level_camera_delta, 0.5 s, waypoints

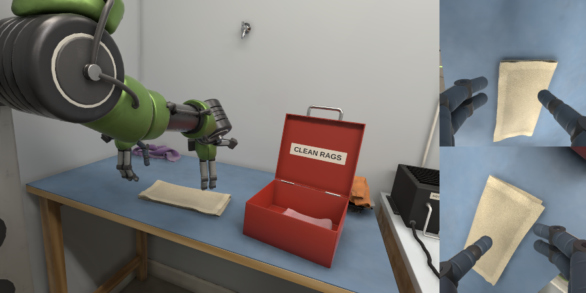R -21 282 720, 3 94 34, 23 32 -92, 51, tips 0 -35 145, 12 34 147, -12 34 146. L -229 293 780, 23 95 23, 27 -29 92, 63, tips 0 41 145, 12 -39 146, -12 -40 147. Base. Camera 397, 2 25 97, 100 -7 0

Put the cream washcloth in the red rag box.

R457510563477431491501t500499500i500501500m500500500 L519519546471504501501t500500500i500500500m500500500 B500500500
